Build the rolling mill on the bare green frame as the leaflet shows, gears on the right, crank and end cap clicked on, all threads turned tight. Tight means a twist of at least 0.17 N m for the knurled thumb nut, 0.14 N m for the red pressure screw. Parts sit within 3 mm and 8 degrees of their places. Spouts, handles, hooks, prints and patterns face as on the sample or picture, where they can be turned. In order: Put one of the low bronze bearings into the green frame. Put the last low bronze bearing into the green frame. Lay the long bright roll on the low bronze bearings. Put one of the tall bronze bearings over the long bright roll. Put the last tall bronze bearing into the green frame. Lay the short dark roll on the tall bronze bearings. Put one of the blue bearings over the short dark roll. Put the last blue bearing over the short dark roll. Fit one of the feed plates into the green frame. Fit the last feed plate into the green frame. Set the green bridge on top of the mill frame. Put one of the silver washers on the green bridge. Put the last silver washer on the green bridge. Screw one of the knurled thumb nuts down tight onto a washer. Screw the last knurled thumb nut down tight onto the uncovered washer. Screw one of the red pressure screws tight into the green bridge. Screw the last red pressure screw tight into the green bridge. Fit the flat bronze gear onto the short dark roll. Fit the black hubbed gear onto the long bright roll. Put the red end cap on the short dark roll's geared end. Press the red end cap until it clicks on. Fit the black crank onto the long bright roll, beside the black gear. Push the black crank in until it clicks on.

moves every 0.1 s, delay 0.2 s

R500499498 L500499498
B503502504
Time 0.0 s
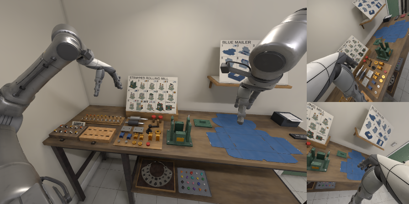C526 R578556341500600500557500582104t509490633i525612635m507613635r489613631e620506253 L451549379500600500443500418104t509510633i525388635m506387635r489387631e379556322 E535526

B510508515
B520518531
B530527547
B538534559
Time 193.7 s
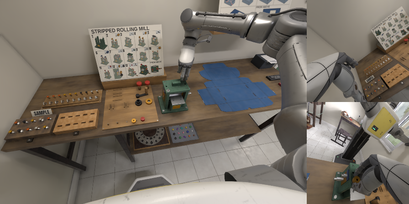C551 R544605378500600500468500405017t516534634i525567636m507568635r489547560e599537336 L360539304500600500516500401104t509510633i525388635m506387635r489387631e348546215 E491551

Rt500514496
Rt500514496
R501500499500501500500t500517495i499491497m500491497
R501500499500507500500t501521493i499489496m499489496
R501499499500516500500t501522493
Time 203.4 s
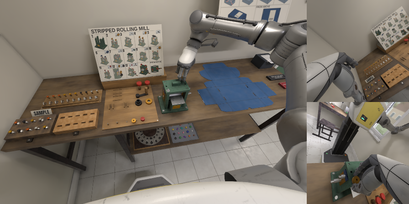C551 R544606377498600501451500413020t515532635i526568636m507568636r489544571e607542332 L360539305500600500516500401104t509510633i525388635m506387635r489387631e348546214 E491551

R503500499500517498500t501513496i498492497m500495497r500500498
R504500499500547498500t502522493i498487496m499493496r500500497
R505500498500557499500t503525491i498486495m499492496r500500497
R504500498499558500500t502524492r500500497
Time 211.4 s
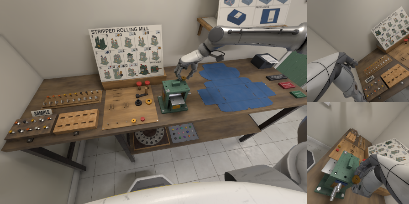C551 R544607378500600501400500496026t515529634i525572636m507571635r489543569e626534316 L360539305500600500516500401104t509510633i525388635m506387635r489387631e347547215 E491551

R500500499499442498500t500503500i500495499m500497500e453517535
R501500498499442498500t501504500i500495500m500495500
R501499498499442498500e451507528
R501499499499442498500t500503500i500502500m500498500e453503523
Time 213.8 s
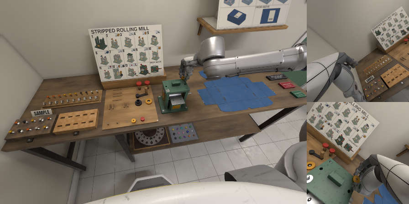C551 R544607377500600499484501599016t516535633i526568635m506566634r489546560e629537313 L360539305500600500516500401104t509510633i525388635m506387635r489387631e347546215 E491551

R499499500501526498500t500508498i499495499m500497499
R499499500501483498500t500501500i500501500m500501500
R501499499501453500500t500500499
R502499499501443501500i500502500m500501500e533491467
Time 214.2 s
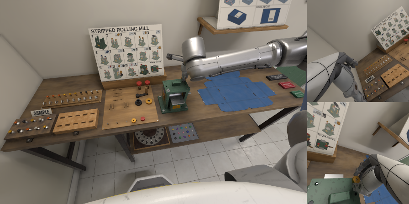C551 R544607377500600499535501594017t516533634i525568635m506565634r489546560e619540324 L360539305500600500516500401104t509510633i525388635m506387635r489387631e348546215 E491551

R501499499501443501500t500499500m500501500
R500499499500444501500t500499500i500501500m500502500
R500499499500449501500t500499500i500501500e505478489
R501498500500456501500
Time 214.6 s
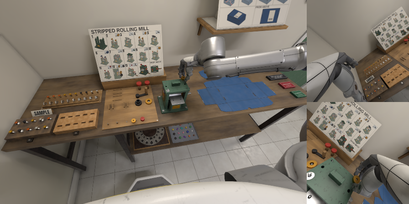C551 R544607377501600499460501592021t516532633i526571635m506568634r489546560e629537313 L360539305500600500516500401104t509510633i525388635m506387635r489387631e347546215 E491551

R501497500501460501500
R501498500500462501500i500499500
R500499500500462500500e491510513
R500499499500461500500m500501500r500499502
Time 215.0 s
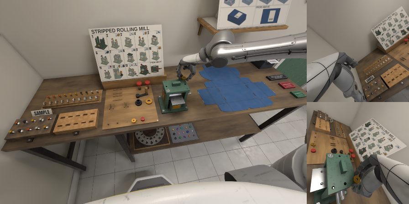C551 R544607377501600500418501557023t516531633i526571635m506569634r489546560e630528311 L360539305500600500516500401104t509510633i525388635m506387635r489387631e347546215 E491551

R501500498499456500500
R500499498499449500500t500499501i500501500r500499504
R500499498499444500500
R500499498499442499500t500498501i500499500m501502501r500499504
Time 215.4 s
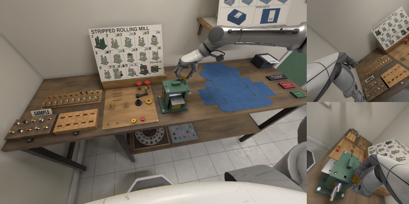C551 R544607378500600501400500496023t516531633i526571635m506570634r489545562e626533316 L360539305500600500516500401104t509510633i525388635m506387635r489387631e347546215 E491551

R500500498499442499500t500502500i500496500m501498501r500499507e453517536
R500500499499442498500t501505500i500495500m500496501r500499506
R501500499499442498500i500495500m500495500e450508529
R501500498500442498500t500499500i500499500e454503524
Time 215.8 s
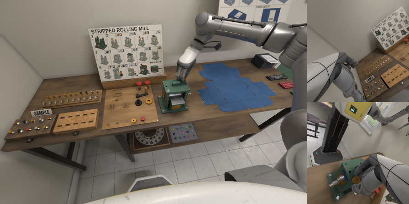C551 R544607377498600501433500426022t515531634i526569636m507570635r489544569e612542329 L360539305500600500516500401104t509510633i525388635m506387635r489387631e347546214 E491551

R502499498500470498500t500508498i499494498m500498498r500500499e472492514
R503500498500513498500t501517495i498490497m500494497r500500497
R504499499500545498500t502523492i498488496m499491496
R505499499499556499500t502522492r500500497
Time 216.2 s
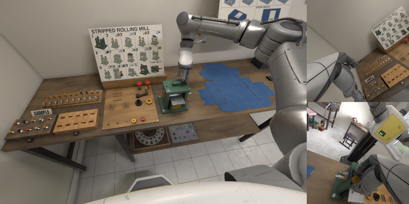C551 R544607377499600500482500402018t516533634i526568636m507566635r489544570e598542337 L360540304500600500516500401104t509510633i525388635m506387635r489387631e348547214 E491551

R504499498499558500500t502522493i498487496m500491497r500500497e542492474
R503499497500558500500t502521493r500500497
R503499497500558500500t502521493r500500497
R503499497500558500500t502522492r500501497e536482467
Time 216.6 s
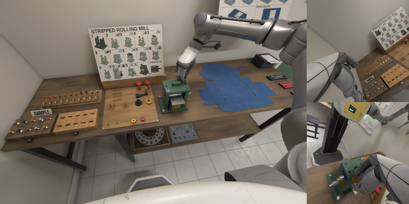C551 R544607377500600500419500441016t516534634i526568636m507565635r489544566e611539329 L360539304500600500516500401104t509510633i525388635m506387635r489387631e347546214 E491551

R503500497500554500500t502522492r500501497
R502500497501546500500t502522493m499491496
R502500497501541501500t502521493r500501498
R501500497501538501500t502521493
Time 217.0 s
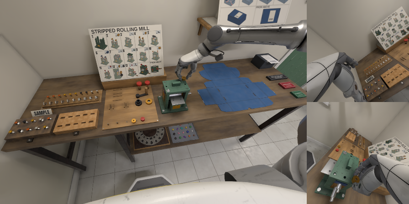C551 R544607378501600499401501514016t516534634i526568636m507565635r489545562e625532317 L360539304500600500516500401104t509510633i525388635m506387635r489387631e347547215 E491551

R500500496500537501500t502521492r500501499
R500500496500537500500t502521492r499501499e510520494
R500500496500542500500t502521492e509535498
R500499497501550500500t501521492e500536507
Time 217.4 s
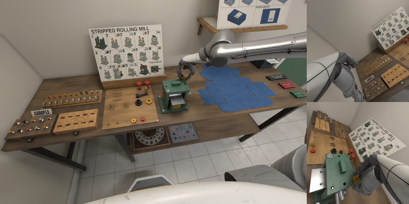C551 R544607378500600499422501562016t516534634i526568636m506565635r489546561e630528311 L360539305500600500516500401104t509510633i525388635m506387635r489387631e347546215 E491551

R499499497502556500500t501521493i497486495
R499499498502558500500t501521493
R498499499501558500500t501521493e466514535
R498499499500558500500t501521493e459506538
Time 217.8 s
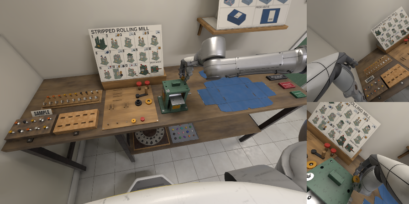C551 R544607377500600499481501598016t516535634i526568636m506565635r488546560e630540313 L360539305500600500516500401104t509510633i525388635m506387635r489387631e347547215 E491551

R499499499501546499500t501522493i498487496m500492497
R499498499501525498500t501522492e476500519
Rt501522492
Rt501522493
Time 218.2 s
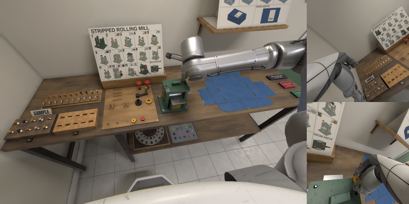C551 R544607377499600500548501588016t516534634i526567636m506564634r488546560e618543325 L360539305500600500516500401104t509510633i525388635m506387635r489387631e348546215 E491551

Rt501522492
R501499499500500500500t501522492
Rt501522492
Rt501522492
Rt501522492
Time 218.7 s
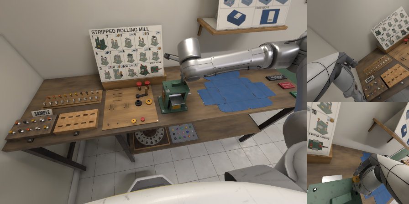C551 R544608377500600499550501587016t516534634i526568636m506565635r488546560e615544327 L360540305500600500516500401104t509510633i525388635m506387635r489387631e347547215 E491551

R501499499t501522492
Rt501522492
Rt501521492
Rt501522492
R501499499500495500500t500515495i498490497m500494498
R500499500500476500500t500505499i499497499m500498499
R500499500500456501500t500499500i500501500m500501500
R500499499500445501500e536490467
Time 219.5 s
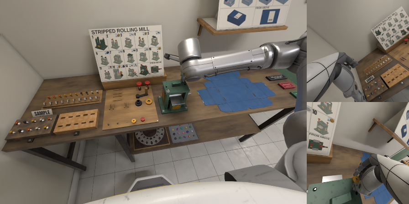C551 R544608377500600499548500588016t516534634i526568636m506565635r488546560e616544326 L360540305500600500516500401104t509510633i525388635m506387635r489387631e348547215 E491551

R501499499501443501500i500501500m500501500
R500499499500443501500t500499500i500501500m500501500
R500500499500445501500t500497500i500503500m500503500e513479482
R500499499500452502500t499496500i500503500m500504500
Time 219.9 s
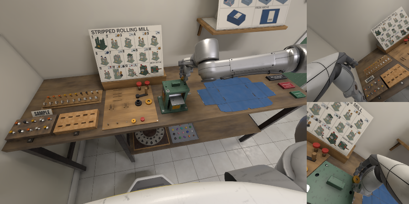C551 R544608377501600499481501598020t516532634i526570636m506567635r488546560e628540315 L360540305500600500516500401104t509510633i525388635m506387635r489387631e347547215 E491551

R501498500500458502500t500498500
R502498500499461501500m500501500
R501499500500462500500m500501500r500498504
R500499500500462500500i500499499r500499506e490515515
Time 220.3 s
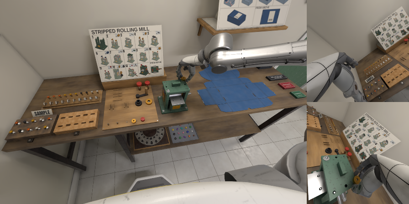C551 R544608377501600500422501563027t515529634i526573636m506571635r488546560e631532310 L360540305500600500516500401104t509510633i525388635m506387635r489387631e347547215 E491551

R500499499499459500500r501499506
R501499498498452500500r501499506
R500499498498446500500m501500500r500499505
R499499498499442500500e460521537
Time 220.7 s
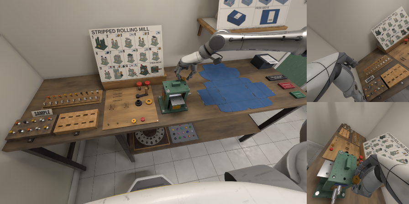C551 R545608378501600501401501514026t515529634i526572635m506571635r489545566e628535315 L360540305500600500516500401104t509510633i525388635m506387635r489387631e347547215 E491551

R499499498499441499500t500501500i499498500m500499500r500500502
R499498498499442499500t501504500i500496500m500495500
R500499498499442498500i500496500e450509531
R501500498499442498500t501504500i500495500m500495500
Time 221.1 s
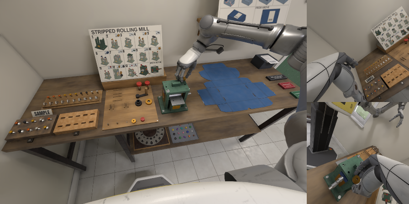C551 R544608378499600502414500449026t515529634i526572635m507571635r489544570e614542327 L360540305500600500516500401104t509510633i525388635m506387635r489387631e347547214 E491551

R501499498499452498500t500499500i499500500m500500499e460495519
R502500498499491498500t501512497i499494498m500495497r500500498e487490505
R503499499500532498500t502525491i498489496m500489495r500500497
R504499498500554499500t503532487i498485495m499486494r500500497
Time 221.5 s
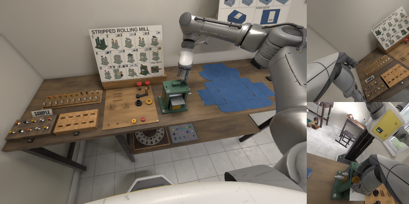C551 R544608377499600500484500401020t516532634i526569636m507567635r489544571e598544337 L360540304500600500516500401104t509510633i525388635m506387635r489387631e348547214 E491551

R504499498500558500500t503531487i498485495r500500497
R503499498500558500500t503530487r500500497
R502499497500558501500t503529487r500500497e542488469
R502499497500559501500t503529487r500501497
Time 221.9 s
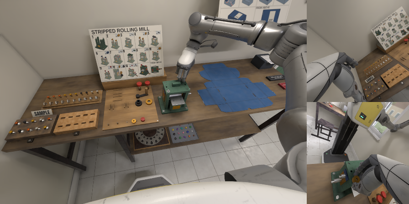C551 R544608377501600500433501426015t516535633i526568635m506566634r489544568e609542331 L360540304500600500516500401104t509510633i525388635m506387635r489387631e348547214 E491551

R502499497500557501500t503529487r500501497
R502499497501551501500t502529488r500501497e524479473
R501499498501544501500t502528488i497484494r500501497
R501499498501541501500t502528488
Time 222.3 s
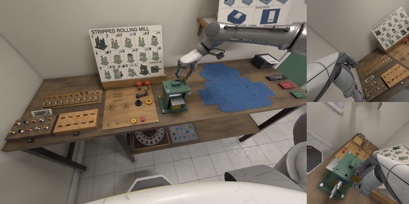C551 R544608378502600500400502497015t516536633i526568635m506566634r489545564e624535318 L360540304500600500516500401104t509510633i525388635m506387635r489387631e347547214 E491551

R500499497500539501500t502528488r500501499
R500499497500539501500t502528488e510514492
R500499497501541501500t502528488
R499499497501548501500t502528488
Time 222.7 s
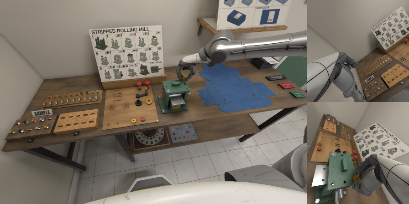C551 R545608378501600499415502553015t516536633i527568635m506566634r489546561e630529311 L360540305500600500516500401104t509510633i525388635m506387635r489387631e348547215 E491551

R499499498501554501500t502528488
R499499499501558500500t502528488
R499499500501559500500t502528488e470514533
R499498500501558500500t502529488m500488495
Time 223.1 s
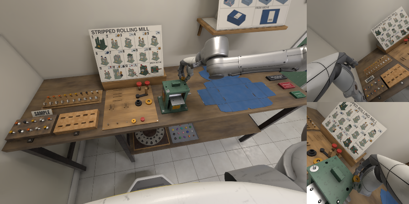C551 R544608377500600499464501593015t516536633i527568635m506565634r489546561e631538312 L360540305500600500516500401104t509510633i525388635m506387635r489387631e347547215 E491551

R499498500501545499500t501519493i498490497m500492497
R500498500501506499500t500505499i499498500m500498500
R500498500500468500500t500501500i500501500m500501500e520494482
R501499499500449501500t500501500i500502500
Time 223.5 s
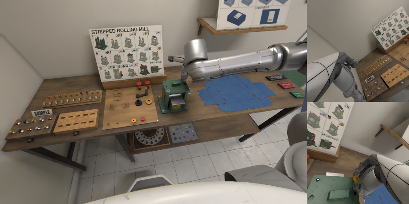C551 R544608377500600500538501593015t516535633i527568635m506565634r489546561e619543324 L360540305500600500516500401104t509510633i525388635m506387635r489387631e348547215 E491551

R501499499500445501500t500501500m500501500
R501499499501445501500t500500499i500501500m500501500e522485474
R500498499501446501500t500498499i500502500m500503500
R500498499500452502500i500503500e502476492
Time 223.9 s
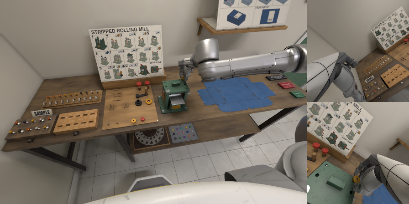C551 R544608377501600499482501598019t516533634i526570635m506567634r489546561e628540315 L360540305500600500516500401104t509510633i525388635m506387635r489387631e347547215 E491551

R500498500500457502500i500502500m500502500
R501498500500461501500i501500500m500501499
R501498500500462501500i500498500m500501500r500499502e489494511
R500498500500462501500t500499501i499499500r500499505e491514514
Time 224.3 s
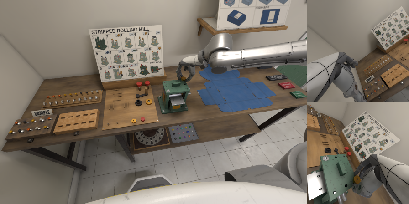C551 R544608377501600500424501564024t515531633i526573635m506570635r489546561e631531311 L360540305500600500516500401104t509510633i525388635m506387635r489387631e347547215 E491551

R500498500499458500500m501501501r500497507
R500499499499452500500t500499501r500498507
R499498499499447500500t500501500i500497500m501498500r500499506
R499499498499444500500t501504500i500496500m500496500
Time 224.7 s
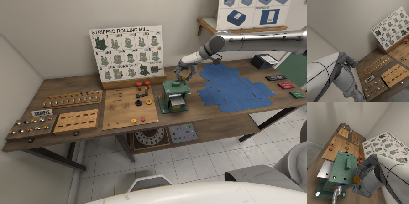C551 R544608378501600501401501515025t515530634i526572635m506571635r489544566e627534315 L360540305500600500516500401104t509510633i525388635m506387635r489387631e347547215 E491551

R500499498499444500500i500496500m500496500e458517534
R501500499499445499500i499500500m500496500
R501499499499468499500t500504499i499497499m500498499
R501499499499509499500t501517495i499491498m500493497r500500497
